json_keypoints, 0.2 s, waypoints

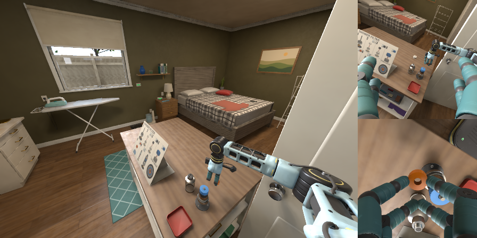R 458 -396 962, -1 0 -100, -59 80 1, 21, tips 19 -18 130, 19 19 131, -19 7 126, -19 -5 126. L 379 182 1381, 41 -87 -27, -83 -48 27, 112, tips 19 66 131, 19 -66 131, -19 -66 131, -19 66 131. Base. Camera 136 -40 1517, 82 -39 -42, -43 -90 0
{"right": {"points": [458.5, -396.1, 1081.6, 470.1, -412.1, 961.5, 445.6, -379.0, 961.8], "thumb": [19.1, -18.0, 130.3], "index": [18.6, 19.3, 130.7], "middle": [-18.6, 6.7, 126.4], "ring": [-18.6, -5.1, 126.3]}, "left": {"points": [329.4, 286.3, 1412.7, 324.1, 150.2, 1398.7, 433.8, 213.4, 1362.5], "thumb": [18.6, 66.1, 131.0], "index": [18.6, -66.2, 131.0], "middle": [-18.6, -66.2, 131.0], "ring": [-18.6, 66.2, 131.0]}, "base": [0.0, 0.0, 0.000]}

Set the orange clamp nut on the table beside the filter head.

{"right": {"points": [457.8, -424.4, 1046.0, 458.9, -436.8, 926.0, 457.2, -411.0, 926.1], "thumb": [18.7, -3.6, 124.8], "index": [18.6, -3.2, 121.2], "middle": [-18.6, -0.5, 122.6], "ring": [-18.6, 1.9, 122.5]}, "left": {"points": [329.5, 286.6, 1412.6, 324.2, 150.5, 1398.8, 434.0, 213.7, 1362.6]}}
